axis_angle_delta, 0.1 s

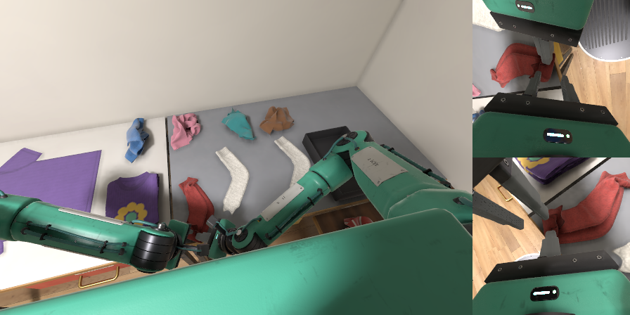R 326 62 820, 39 66 -64, 87 -50 1, 0. L 315 102 859, 28 -15 -95, -83 46 -32, 42. Base. Head -12 54. Camera 126 -15 1512, 57 -12 -81, -21 -98 0

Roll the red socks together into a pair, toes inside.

right position: 0.0 0.0 0.0
left position: -0.5 0.3 -0.8; rotation: -0.49 -0.87 0.00 9.4
base: 0.0 0.0 0.0
